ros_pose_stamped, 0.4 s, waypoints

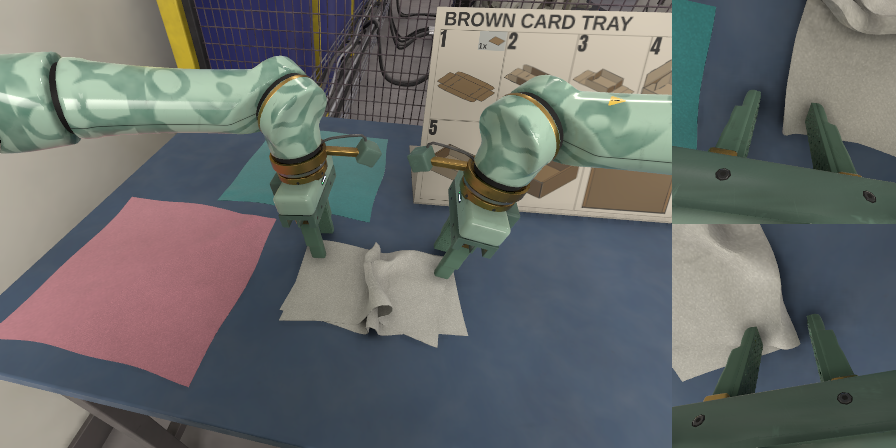R 586 -69 15, 1 17 -98, 100 1 1, 41. L 585 109 15, 1 -17 -98, -100 1 -1, 41. Base. Head 12 44. Camera 253 17 377, 70 15 -70, 21 -98 0
right_pose: {position: {x: 0.5857, y: -0.0691, z: 0.0154}, orientation: {x: -0.701, y: -0.708, z: -0.065, w: 0.058}}
right_gripper: {position: 0.0406}
left_pose: {position: {x: 0.5847, y: 0.1094, z: 0.0154}, orientation: {x: 0.702, y: -0.706, z: 0.064, w: 0.060}}
left_gripper: {position: 0.0410}
base: {forward: 0.0000, left: 0.0000, turn_left: 0.000}
head: {pan: 0.211, tilt: 0.769}

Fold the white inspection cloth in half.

right_pose: {position: {x: 0.5860, y: -0.0689, z: 0.0116}, orientation: {x: -0.701, y: -0.708, z: -0.065, w: 0.059}}
right_gripper: {position: 0.0350}
left_pose: {position: {x: 0.5851, y: 0.1093, z: 0.0127}, orientation: {x: 0.702, y: -0.707, z: 0.065, w: 0.058}}
left_gripper: {position: 0.0357}
base: {forward: 0.0000, left: 0.0001, turn_left: 0.000}
